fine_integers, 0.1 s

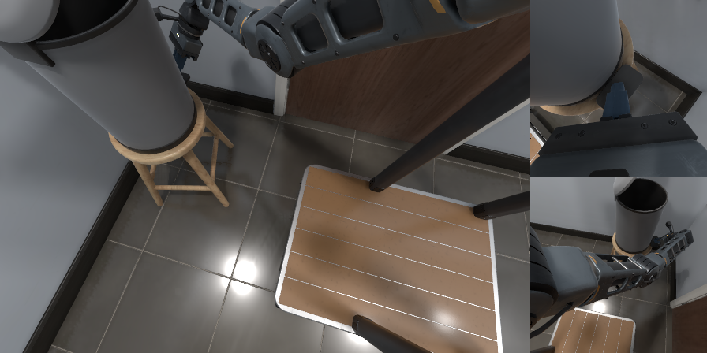R 863 -306 488, 43 47 -77, 73 -69 -1, 0. Camera 438 161 1029, 10 -35 -93, -96 -27 0
86268,-30624,48824,-25002,-10706,-8970,0

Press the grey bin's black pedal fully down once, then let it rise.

86191,-30543,47179,-25129,-10725,-8872,5
